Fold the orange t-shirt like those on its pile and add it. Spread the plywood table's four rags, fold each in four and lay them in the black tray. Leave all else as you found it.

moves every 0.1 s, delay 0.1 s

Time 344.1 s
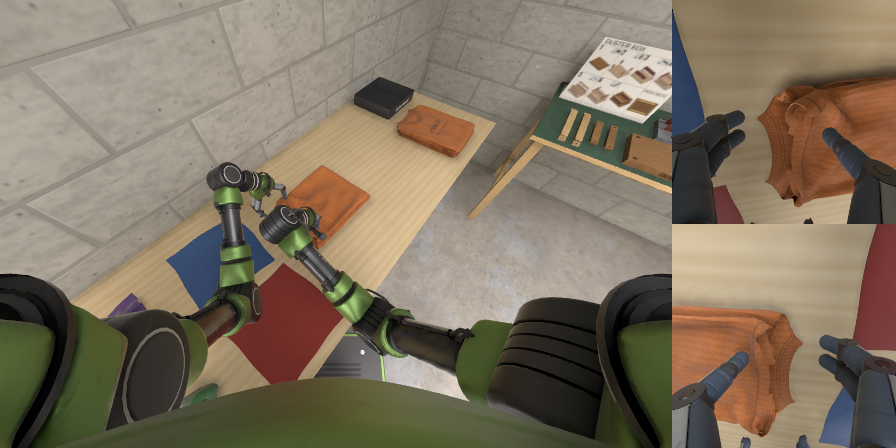C558 R478669343501599512443510418078t500452645i512547646m488547647e528648269 L443669378511599509575485564086t500552646i512449647m488449647e439648282 E500558

R504503505499502497500t500497500 L507502506501509499500t500505500i500495500m500495500
R504504505499503497500t500497500i500503500m500504500 L507502506501511499500t500504500i500496500m500496500
R504506504500503497500 L506505505502513498500t500504500i500496500m500496500
R503510503500504497500 L505508504502513498500
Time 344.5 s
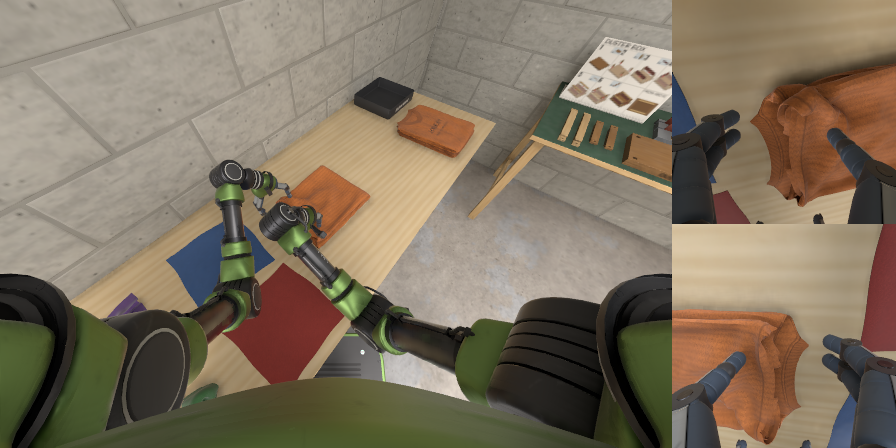C558 R479670345505599510441511420086t500448645i512551646m488551647e526647271 L446670380514599509582484554098t500558646i512443647m488443647e439646285 E500558

R502517501500503497500 L504515502501510499500
R501523500 L503521501
R501527499 L502526500
R501528499500500500500 L501528499
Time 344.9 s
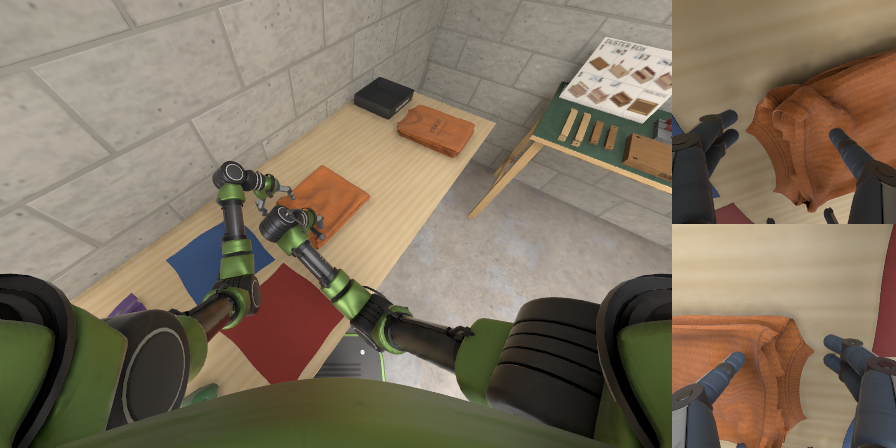C558 R480676346508599510439513421086t500448645i512551646m488552647e527647271 L447676381515598508586482547101t500559646i512442647m488442647e438646286 E500558

R501525499 L501525498
R501519499 L501520499
R501512499 L501512499
hold
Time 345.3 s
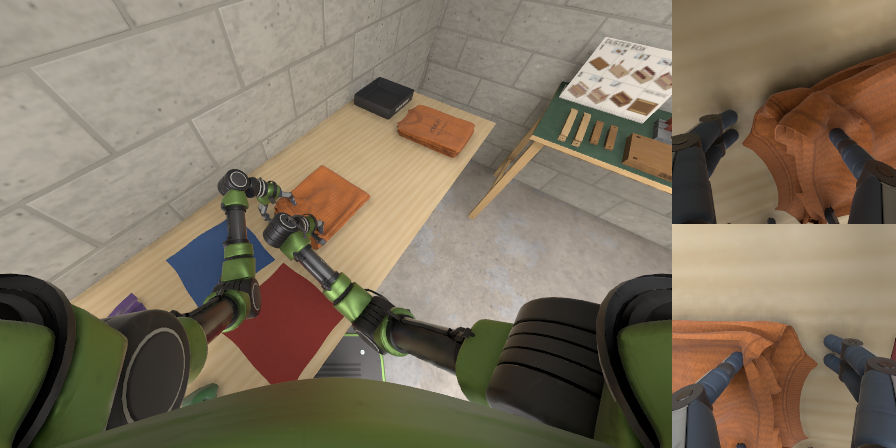C558 R480683346508599510440513421087t500448645i512551646m488552647e528648270 L447683381516598508587482547101t500559646i512442647m488442647e439647284 E500558

hold
hold
L500501499
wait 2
Rt500501500i500499500m500499500 L499501498501500499500
R500501498t500506500i500495500m500495500 Lt500494500i500504500m500504500
